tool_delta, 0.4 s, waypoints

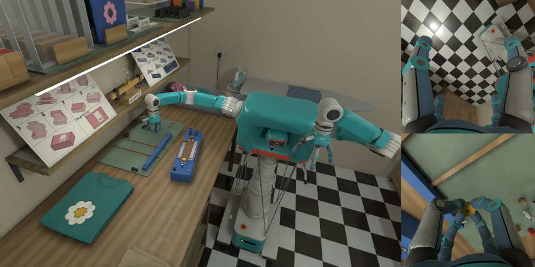R -258 862 1219, -1 100 0, 8 0 100, 16, tips 0 -15 122, 14 0 122, 0 14 123, -15 0 122. L 471 609 717, 0 100 -1, -95 0 32, 126, tips 0 73 123, 73 0 123, 0 -73 123, -73 0 123. Base. Camera 1773, 2 58 81, 100 -4 0

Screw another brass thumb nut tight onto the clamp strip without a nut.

R385411480500499500486t500516491i477500485m500476485r523500485 L500500500 B500500500
